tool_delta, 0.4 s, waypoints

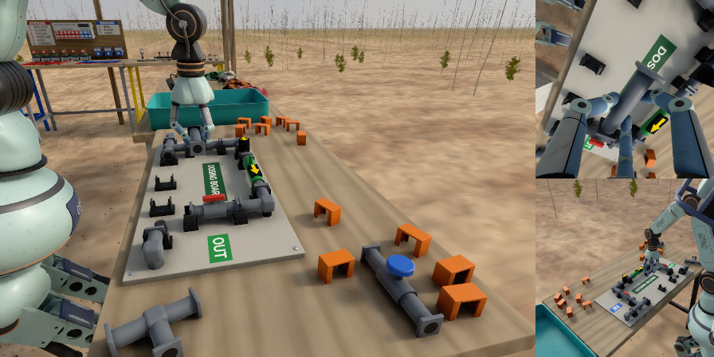R -176 242 728, -5 100 4, 96 3 28, 36, tips 0 -17 148, 25 18 146, -25 17 146. Base. Camera 1197, 0 43 90, 100 1 0

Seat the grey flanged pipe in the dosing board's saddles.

R435411535503501505485t500521489i494484496m505484496
